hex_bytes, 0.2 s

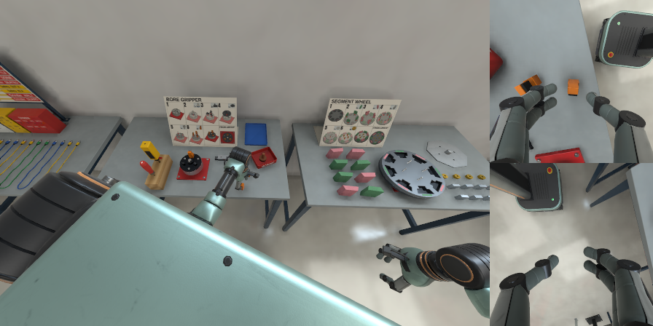R 439 609 13, 0 100 1, 43 0 90, 37, tips 0 -28 145, 12 26 147, -12 26 147. L -15 758 388, 1 100 4, -37 4 -93, 44, tips 0 31 146, 12 -30 147, -12 -30 147. Base. Camera 830, 0 83 56, 100 0 0

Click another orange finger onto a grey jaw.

800800800800800800B618008008008008008008008008007EC81084A800800800B288007CC801800841801800833801800800800
